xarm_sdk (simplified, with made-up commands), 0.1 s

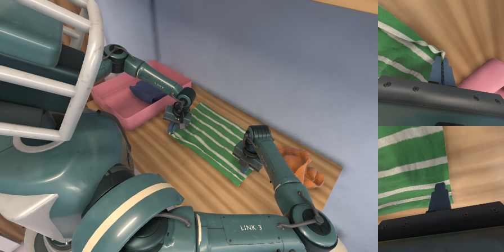R 487 -220 793, 1 0 -100, 0 -100 0, 0. L 425 135 797, -21 27 -94, -58 74 34, 2. Base. Camera 29 -351 1475, 50 47 -72, 70 -72 2
right.set_servo_cartesian([486.8, -219.8, 793.1, -179.9, -0.3, -0.2])
right.set_gripper_position(0)
left.set_servo_cartesian([424.5, 135.2, 796.6, 160.0, 0.2, -142.2])
left.set_gripper_position(19)
base.move(0.0, 0.0, 0.0)

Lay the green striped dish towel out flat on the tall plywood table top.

right.set_servo_cartesian([486.9, -219.8, 793.2, -180.0, -0.3, -0.2])
left.set_servo_cartesian([424.2, 135.8, 790.4, 163.3, 0.1, -142.1])
left.set_gripper_position(15)
base.move(0.0, -0.2, 0.0)
